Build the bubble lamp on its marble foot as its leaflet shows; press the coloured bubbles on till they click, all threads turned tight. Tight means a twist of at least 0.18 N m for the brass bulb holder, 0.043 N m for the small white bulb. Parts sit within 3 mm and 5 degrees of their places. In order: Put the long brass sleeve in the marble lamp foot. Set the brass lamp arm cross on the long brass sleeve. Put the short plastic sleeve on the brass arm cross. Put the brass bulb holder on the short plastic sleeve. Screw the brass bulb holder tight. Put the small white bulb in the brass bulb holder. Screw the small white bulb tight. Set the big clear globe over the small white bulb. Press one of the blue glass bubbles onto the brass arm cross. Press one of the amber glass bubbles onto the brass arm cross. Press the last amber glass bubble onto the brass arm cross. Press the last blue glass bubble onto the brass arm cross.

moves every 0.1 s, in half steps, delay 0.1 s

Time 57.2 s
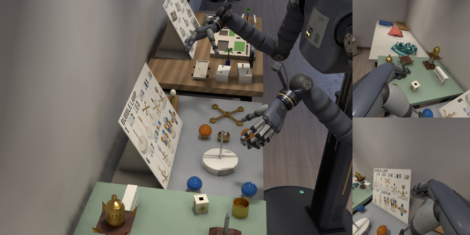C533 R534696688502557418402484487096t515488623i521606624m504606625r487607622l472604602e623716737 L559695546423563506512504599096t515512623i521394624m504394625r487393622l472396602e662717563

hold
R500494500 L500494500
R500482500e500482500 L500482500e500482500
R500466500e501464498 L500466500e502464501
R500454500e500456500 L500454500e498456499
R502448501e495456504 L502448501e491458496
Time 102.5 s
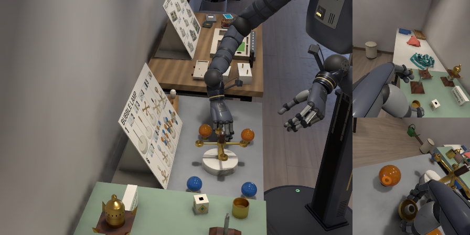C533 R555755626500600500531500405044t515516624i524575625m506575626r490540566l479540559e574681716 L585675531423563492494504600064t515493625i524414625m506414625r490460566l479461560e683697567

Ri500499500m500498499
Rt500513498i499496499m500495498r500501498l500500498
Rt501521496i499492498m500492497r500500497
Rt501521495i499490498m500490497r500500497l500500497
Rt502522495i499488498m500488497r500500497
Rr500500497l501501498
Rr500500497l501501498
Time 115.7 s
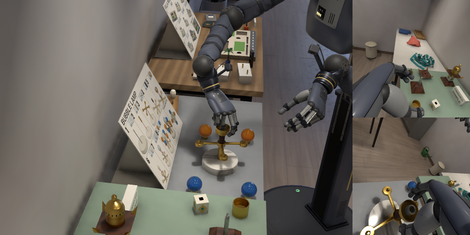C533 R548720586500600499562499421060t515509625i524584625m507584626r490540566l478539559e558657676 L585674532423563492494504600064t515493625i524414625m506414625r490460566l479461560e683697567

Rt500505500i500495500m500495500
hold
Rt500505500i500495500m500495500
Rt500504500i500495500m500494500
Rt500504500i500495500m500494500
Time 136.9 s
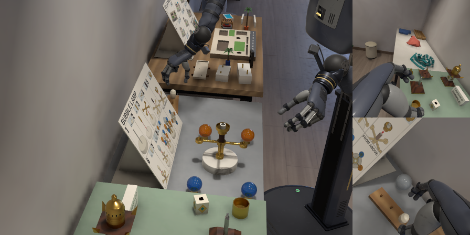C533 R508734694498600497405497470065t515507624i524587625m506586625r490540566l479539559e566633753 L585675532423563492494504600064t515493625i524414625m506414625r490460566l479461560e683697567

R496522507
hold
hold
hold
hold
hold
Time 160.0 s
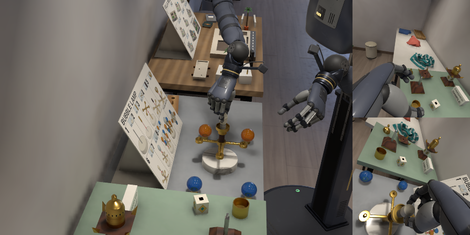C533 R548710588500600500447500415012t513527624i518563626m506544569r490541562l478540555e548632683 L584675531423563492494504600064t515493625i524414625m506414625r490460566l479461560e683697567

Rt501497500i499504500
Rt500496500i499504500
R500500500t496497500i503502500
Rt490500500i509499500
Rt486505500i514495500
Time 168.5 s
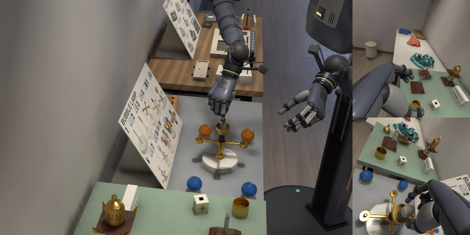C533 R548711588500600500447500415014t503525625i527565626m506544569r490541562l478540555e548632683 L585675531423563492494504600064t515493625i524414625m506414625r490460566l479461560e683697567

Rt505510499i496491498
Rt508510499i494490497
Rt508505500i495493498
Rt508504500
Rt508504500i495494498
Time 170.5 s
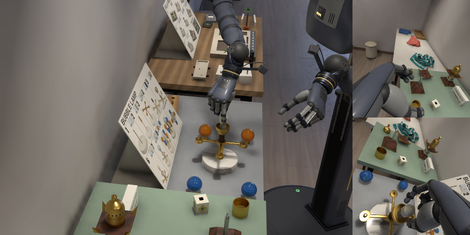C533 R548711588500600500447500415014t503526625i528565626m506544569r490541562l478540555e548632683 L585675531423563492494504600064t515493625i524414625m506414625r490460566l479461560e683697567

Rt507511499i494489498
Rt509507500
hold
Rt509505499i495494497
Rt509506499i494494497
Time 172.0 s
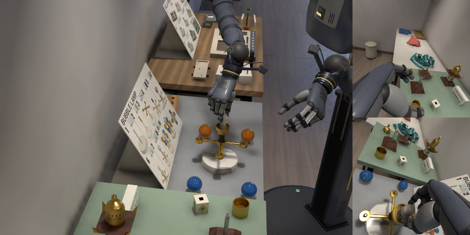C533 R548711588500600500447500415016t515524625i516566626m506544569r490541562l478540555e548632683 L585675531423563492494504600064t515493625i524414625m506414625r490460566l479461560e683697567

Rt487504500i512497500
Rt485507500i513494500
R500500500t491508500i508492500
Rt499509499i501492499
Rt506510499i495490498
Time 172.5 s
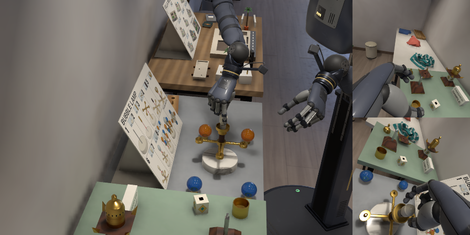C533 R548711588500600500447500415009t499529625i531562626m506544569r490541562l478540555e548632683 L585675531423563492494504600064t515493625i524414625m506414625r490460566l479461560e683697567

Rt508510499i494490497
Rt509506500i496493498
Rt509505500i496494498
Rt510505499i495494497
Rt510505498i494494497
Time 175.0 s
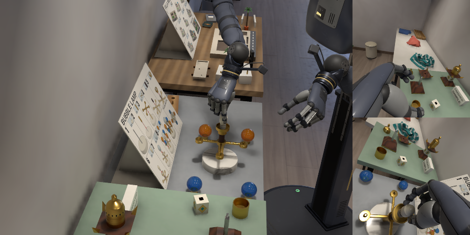C533 R548711588500600500447500415005t503532625i527559626m506544569r490541562l478540555e548632683 L585675531423563492494504600064t515493625i524414625m506414625r490460566l479461560e683697567

Rt510507498i493494497
Rt511508497i494493497
Rt510509497i495492497
Rt509510498i496491498
Rt505500500i496501500
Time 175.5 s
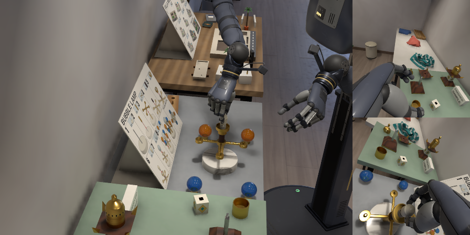C533 R548711588500600500447500415011t509528624i519563626m506544569r490541562l478540555e548632683 L585675531423563492494504600064t515493625i524414625m506414625r490460566l479461560e683697567

Rt504497500i498504500
Rt503496500i499505500
Rt499497500i503503500
Rt492500500i509500500
Rt486504500i513496500
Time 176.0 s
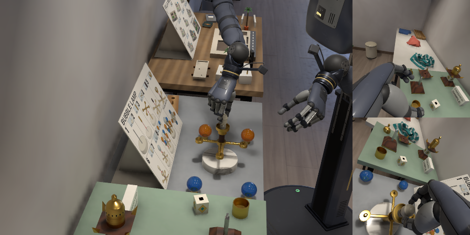C533 R548711588500600500447500415017t515524624i515567626m506544569r490541562l478540555e548632683 L585675531423563492494504600064t515493625i524414625m506414625r490460566l479461560e683697567

Rt486507500i513493500
Rt492508500i507492500
Rt501509500i500491499
Rt507510499i495490497
Rt508510499i494490497
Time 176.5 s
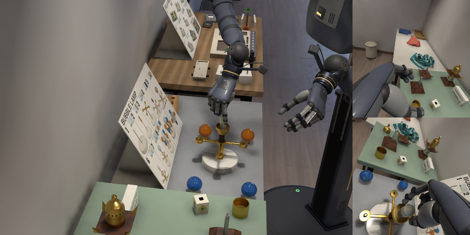C533 R548711588500600500447500415004t499532625i531558626m506544569r490541562l478540555e548632683 L585675531423563492494504600064t515493625i524414625m506414625r490460566l479461560e683697567

Rt509506500i495493498
Rt509505500i495494498
Rt510505499i495494497
Rt511505498i494494497
Rt512505498i493494497
Rt513506498i493494497
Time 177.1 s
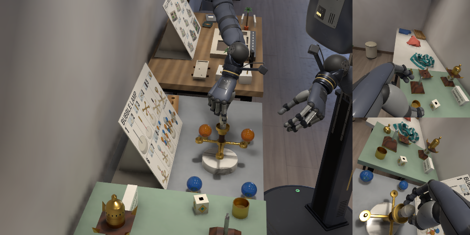C533 R548711588501600500447500415005t502532624i526559626m506544569r490541562l478540555e548632683 L585675531423563492494504600064t515493625i524414625m506414625r490460566l479461560e683697567

Rt514507498i494493497
Ri495492497
Rt512508499
R508498498t507505499i499495498
Rt506497500i500502500
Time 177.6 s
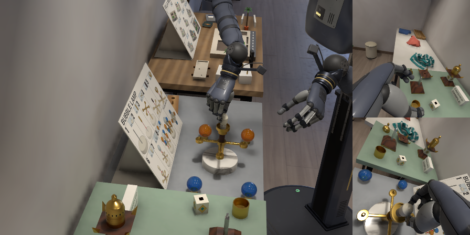C533 R547711588500600500447500415008t510530623i515562625m506544569r490541562l478540555e548632683 L584675532423563492494504600064t515493625i524414625m506414625r490460566l479461560e683697567

Rt505493501i499506501
R507498497500500500500t505494501
Ri500503500
hold
R500500500
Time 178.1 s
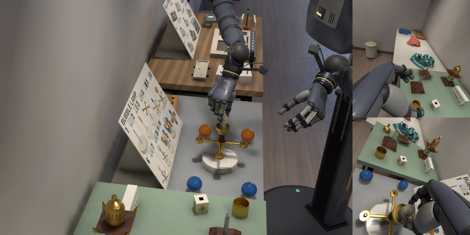C533 R548711588500600500447500415017t515523624i515567626m506544569r490541562l478540555e548632683 L585675531423563492494504600064t515493625i524414625m506414625r490460566l479461560e683697567

hold
Rt500501500i500501500m500500502r500500501l500500501
Ri500502500m500499504r500500502l500500502
Rm500499504
R501488503t500494500i500507500m500500503r500500502l500500502
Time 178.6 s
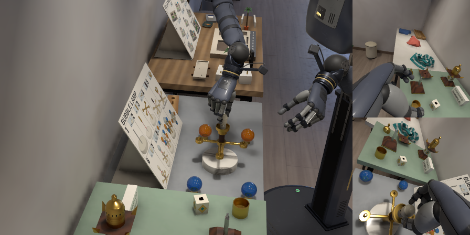C533 R548711588500600500447500415018t515523624i515568626m506544570r490541562l478540556e548632683 L585675531423563492494504600064t515493625i524414625m506414625r490460566l479461560e683697567

R499466504i500507500
R493456522496504507500l501500501e491472528
R483468558487508516500m500500501r500499501l501499501e488488569
R477490590481510521500
R473506604479512525500r500499501
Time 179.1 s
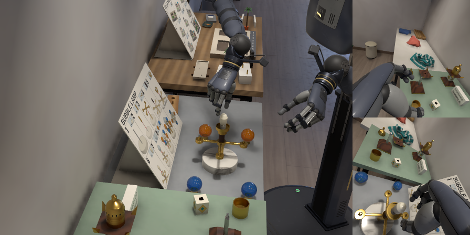C533 R546704593494600496444493417027t515518624i515576626m506543574r490541565l478540559e547629691 L585675531423563493494504600064t515493625i524414625m506414625r490460566l479461560e683697567

R470516607478514526500e515550620
R470520605478514526500e526550617
R469522602481514526500e537548612
R466524600483514522500e544542605
R460526598484514518500e546530594
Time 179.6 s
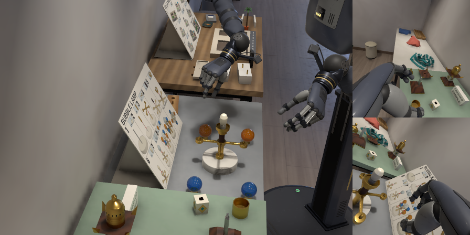C533 R537707621469593478440464429027t515518624i515577626m506543574r490540566l479539559e552641723 L584675532423563492494504600064t515493625i524414625m506414625r490460566l479461560e683697567

R454528596486514515500e545520582
R447530592489514510500e540510567
R443530587492514505500e536504555
R438530581494514501500e528498542
R434532576497514498500
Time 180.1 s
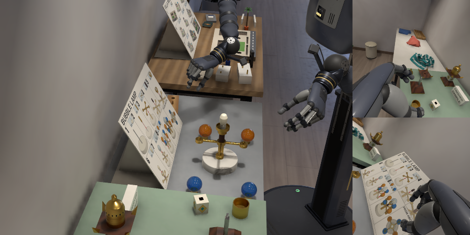C533 R523714646456585473436449443027t515518624i515577626m506543574r490540566l479539559e563646744 L585674532423563492494504600064t515493625i524414625m506414625r490460566l479461560e683697567

R429532573500514493500
R425534571502514489500
R425534568502512487500e499494502
R423534567502512487500e493494496
R423534562503514488500
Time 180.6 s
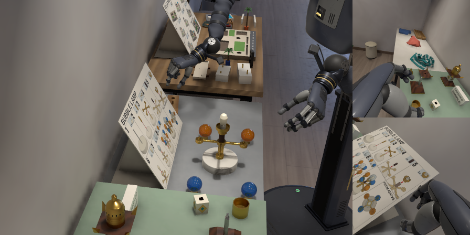C533 R503724667459589477426454451027t515518624i515577626m506543574r490540566l479539559e566645749 L585675532423563492494504600064t515493625i524414625m506414625r490460566l479461560e683697567

R428536558503512488500
R440536544502510489500
R461538523
R481530507501502498500
R494514501
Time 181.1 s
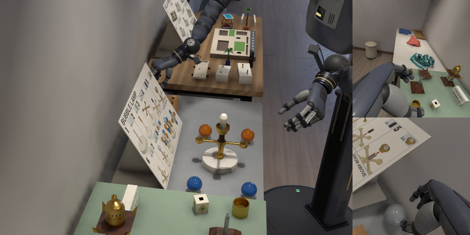C533 R486734680467593483417462458027t515518624i515577626m506543574r490540566l479539559e564648745 L584675532423563492494504600064t515493625i524414625m506414625r490460566l479461560e683697567

hold
hold
R501500498
Rt500499500i500501500
Rt500494501i501508501m499501509
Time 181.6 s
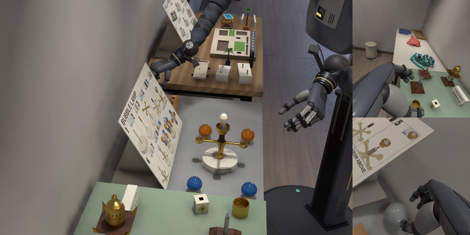C533 R485736680467593483417463458027t515518624i515577626m506543574r490540566l479539559e564650743 L585675532423563492494504600064t515493625i524414625m506414625r490460566l479461560e683697567

Rt500483501i504515501m498511531
Rt500476499i505523499m499540546
Rt500478498i506520498m500553538
Rt500486498i505513498m502544517
Rm502525502
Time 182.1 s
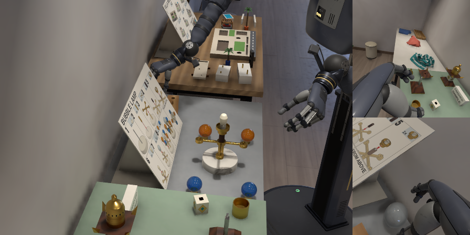C533 R485736680467593483417463458090t515491624i522604625m505588625r490540566l479539559e564650743 L585675532423563492494504600064t515493625i524414625m506414625r490460566l479461560e683697567

Rm501513499
hold
Rm500503500
hold
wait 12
R493514496t500508502i500497501m500496500
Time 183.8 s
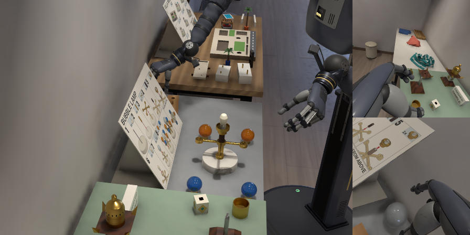C533 R485736680467593483417463458096t515488623i523604625m507607625r490540566l479539559e564650743 L585675531423563492494504600064t515493625i524414625m506414625r490460566l479461560e683697567

R487530491t500510502i500490501m500488500
R485544490t500508501i500491500e499538466
R482546491t500504500i500498499m500495500e502544463
R484542492t500499500e506544466
R487536494t500505500i500499500m500497500r500500499e508540469
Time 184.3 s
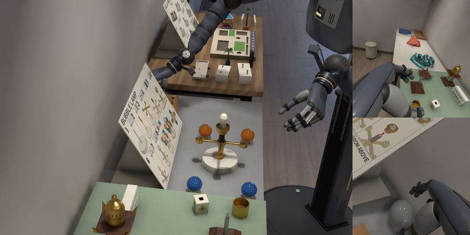C533 R481745678467593483417463458083t515498625i523596625m506596625r490540566l479539559e564658737 L584675531423563492494504600064t515493625i524414625m506414625r490460566l479461560e683697567

R492526495t500502500m500498500r500500501e508532477
R495520497t500503500m500498500r499500500e506524483
R497510498t500499500m500501500r500500501e504512491
Re501504496
R500500500
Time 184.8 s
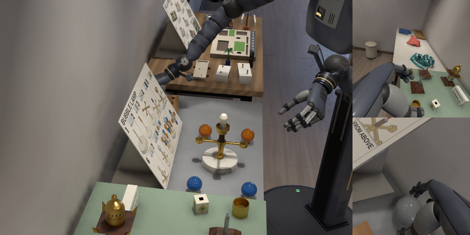C533 R480751677467593483417463458079t515500625i523594625m506594625r490540566l479539559e566665731 L585675531423563492494504600064t515493625i524414625m506414625r490460566l479461560e683697567

hold
Rt500503500i500496500m500496500
Ri500495500m500495500
Rt500503500i500495500m500495500
Rt500503500i500495500m500495500
Rt500503500i500495500m500495500
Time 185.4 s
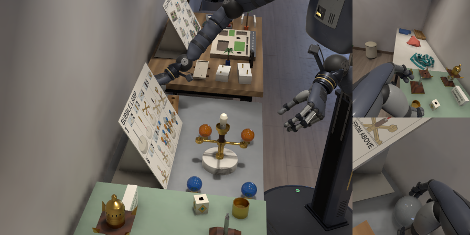C533 R480751677467593483417463458072t515502625i523589625m506590625r490540567l479539559e566665731 L585675531423563492494504600064t515493625i524414625m506414625r490460566l479461560e683697567

Rt500503500i500495500m500495500
Rt500503500i500495500m500495500
Rt500503500i500495500m500495500
Rt500498500i501500500m500499500
Rt500505500i500499500m500499500r500500499
Rt500512500i500496500m500496499r500500497l500500498
Rt500516500i499493500m500494499l501500497
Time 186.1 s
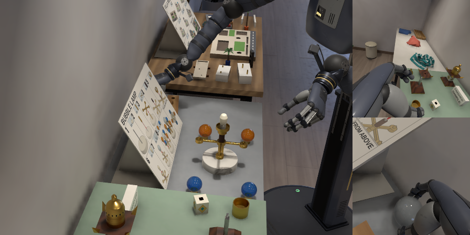C533 R480751677467593483417463458064t515504625i524583625m506583625r490540566l479539559e566665731 L585675531423563492494504600064t515493625i524414625m506414625r490460566l479461560e683697567

Rr500500497
Rt501514499i499492499m500492498r500500497l501501498
Rt501514499m500492499r500500497l500500498
Rr500500497l500500498
Rr500500497l500500498
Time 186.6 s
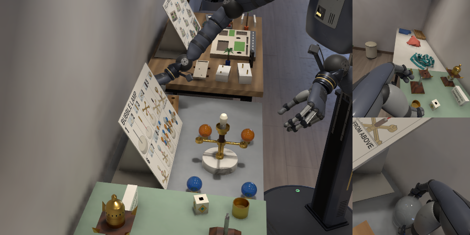C533 R480751677467593483417463458060t515506625i524582625m506582625r490540561l479540555e566665731 L585675531423563492494504600064t515493625i524414625m506414625r490460566l479461560e683697567

R500496500
R500476500r500501497l500501498
R498452499
R499426502
R502408501r499501499l500501499
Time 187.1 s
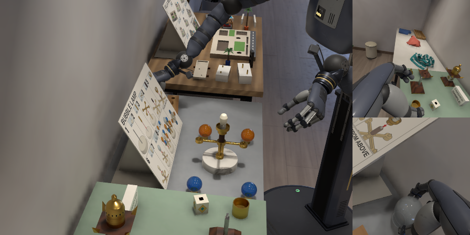C533 R479748677466593483417462458060t515506625i524581625m506582625r491540558l479541552e564660734 L584675531423563492494504600064t515493625i524414625m506414625r490460566l479461560e683697567

R504400501e480410537
R512402496498498499500e489414536
R538418486498490499500r500502499e500430536
R563438477500484500500e513446539
R579452470500480500500e518460538
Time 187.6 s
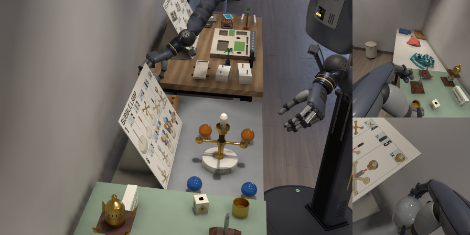C533 R483721675467593482419462456060t515506625i524581625m506582625r490542556l478542551e561638744 L584675531423563492494504600064t515493625i524414625m506414625r490460566l479461560e683697567

R585458465500478500500e519466534
R583462457500476500500
R577464448500474500500
R573466440499474497500
R569470435499474497500
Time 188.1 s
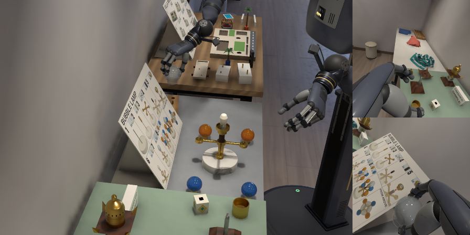C533 R506709665471592475430462440060t515506625i524581625m506582625r490543556l478542551e564629752 L585675532423563492494504600064t515493625i524414625m506414625r490460566l479461560e683697567

R561470428500474500500e481480478
R559472424500474500500e475478469
R559472421500472500500e472476463
R559474421500472500500e471478457
R558472423500474500500e471482453
